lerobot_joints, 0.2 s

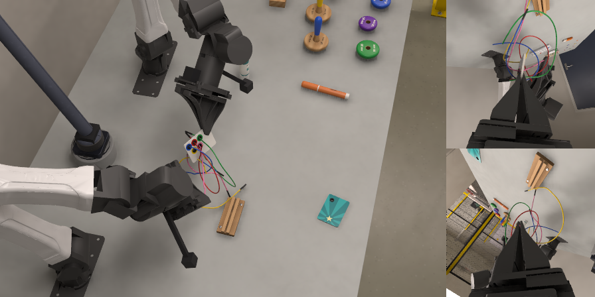R joints 19 -30 136 34 54 -91, 316 -146 141, 31 72 -62, -72 -25 -65, 1. L joints 39 -6 109 44 45 -80, 284 4 178, -15 -79 -59, 77 -47 43, 2. Camera 544 -771 1278, -16 55 -82, 97 23 -4
{"right_j1.pos": 18.8, "right_j2.pos": -30.5, "right_j3.pos": 136.5, "right_j4.pos": 33.7, "right_j5.pos": 54.4, "right_j6.pos": -90.6, "right_grip.pos": 2, "left_j1.pos": 38.8, "left_j2.pos": -5.9, "left_j3.pos": 109.0, "left_j4.pos": 44.3, "left_j5.pos": 44.6, "left_j6.pos": -80.5, "left_grip.pos": 3}

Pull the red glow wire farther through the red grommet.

{"right_j1.pos": 14.3, "right_j2.pos": -24.2, "right_j3.pos": 130.6, "right_j4.pos": 41.4, "right_j5.pos": 50.7, "right_j6.pos": -95.4, "right_grip.pos": 0, "left_j1.pos": 38.8, "left_j2.pos": -5.9, "left_j3.pos": 109.0, "left_j4.pos": 44.3, "left_j5.pos": 44.6, "left_j6.pos": -80.5, "left_grip.pos": 0}
